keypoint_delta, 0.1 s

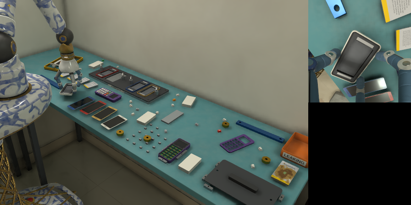R -381 673 1260, 0 100 0, 100 0 -4, 72, tips 0 -49 147, 35 23 147, -35 23 146. Base. Camera 1516, 1 51 86, 100 -2 0

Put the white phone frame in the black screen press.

R518460515517500507485500494t500506500i497496500m501497500 B500500500
